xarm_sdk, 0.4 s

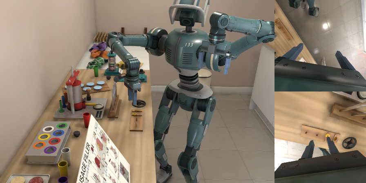R 486 -55 132, -1 0 -100, -42 -91 0, 43. L 400 337 389, 0 0 -100, 0 100 0, 110. Base. Camera 1504 801 826, -70 -57 -43, -63 78 1
right.set_servo_cartesian([485.8, -54.8, 131.7, 179.8, 0.3, -24.7])
right.set_gripper_position(329)
left.set_servo_cartesian([399.8, 337.2, 389.2, -180.0, 0.0, 180.0])
left.set_gripper_position(850)
base.move(0.0, 0.0, 0.0)

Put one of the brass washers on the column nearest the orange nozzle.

right.set_servo_cartesian([486.2, -54.5, 131.4, 179.8, 0.3, -24.7])
left.set_servo_cartesian([400.3, 337.6, 388.5, -180.0, 0.0, 180.0])
base.move(-44.4, -37.3, 2.3)
